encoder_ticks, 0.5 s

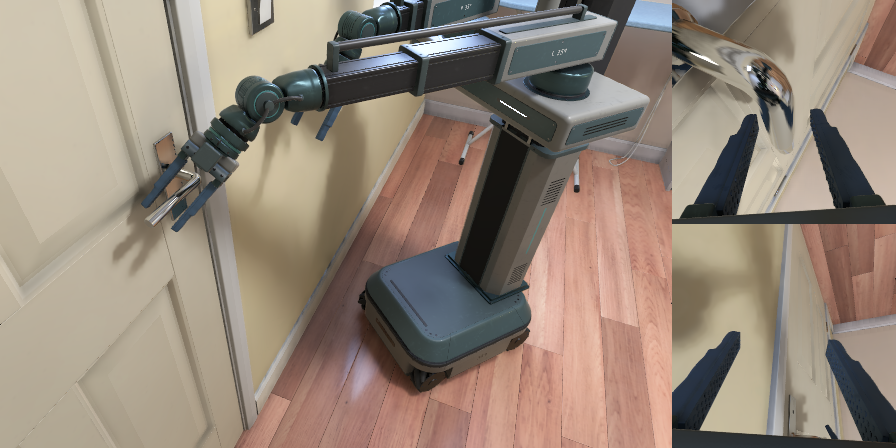R joints -16 20 20 0 -54 0, 608 -15 1073, 56 16 -81, -26 96 0, 80. L joints 2 167 167 -10 -39 58, 969 223 1117, 77 13 -62, -55 63 -55, 48. Torso joints 778. Camera 1001 853 1602, -37 -66 -65, -89 45 4
1871,20,20,2048,1428,2051,80,2067,167,167,1933,1601,2704,48,778

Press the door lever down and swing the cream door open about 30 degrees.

1871,20,20,2048,1428,2051,80,2073,170,170,1971,1591,2672,0,778
